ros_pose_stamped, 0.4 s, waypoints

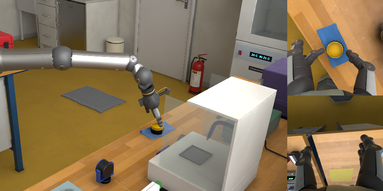R 545 -126 136, 0 0 -100, 0 100 0, 126, tips 0 -75 145, 23 74 147, 0 74 147, -23 74 147. L 627 758 70, 16 33 -93, 81 -58 -6, 58, tips 0 39 145, 23 -86 141, 0 -37 146, -23 -85 141. Camera 1415 -359 802, -56 72 -41, 77 64 6
right_pose: {position: {x: 0.5449, y: -0.1258, z: 0.1359}, orientation: {x: -0.001, y: -1.000, z: 0.001, w: 0.001}}
right_gripper: {position: 0.1261}
right_thumb: {thumb_x: 0.0000, thumb_y: -0.0753, thumb_z: 0.1451}
right_index: {index_x: 0.0230, index_y: 0.0736, index_z: 0.1467}
right_middle: {middle_x: 0.0000, middle_y: 0.0736, middle_z: 0.1467}
right_ring: {ring_x: -0.0230, ring_y: 0.0736, ring_z: 0.1467}
left_pose: {position: {x: 0.6271, y: 0.7576, z: 0.0699}, orientation: {x: -0.875, y: -0.447, z: -0.148, w: 0.112}}
left_gripper: {position: 0.0580}
left_thumb: {thumb_x: 0.0000, thumb_y: 0.0390, thumb_z: 0.1447}
left_index: {index_x: 0.0230, index_y: -0.0864, index_z: 0.1412}
left_middle: {middle_x: 0.0000, middle_y: -0.0367, middle_z: 0.1462}
left_ring: {ring_x: -0.0230, ring_y: -0.0854, ring_z: 0.1407}

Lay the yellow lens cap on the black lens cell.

right_pose: {position: {x: 0.5449, y: -0.1259, z: 0.1359}, orientation: {x: -0.001, y: -1.000, z: 0.000, w: 0.000}}
left_pose: {position: {x: 0.5978, y: 0.7279, z: 0.1106}, orientation: {x: -0.876, y: -0.446, z: -0.147, w: 0.112}}
left_gripper: {position: 0.0652}
left_thumb: {thumb_x: 0.0000, thumb_y: 0.0424, thumb_z: 0.1447}
left_index: {index_x: 0.0230, index_y: -0.1014, index_z: 0.1296}
left_middle: {middle_x: 0.0000, middle_y: -0.0406, middle_z: 0.1462}
left_ring: {ring_x: -0.0230, ring_y: -0.1022, ring_z: 0.1300}
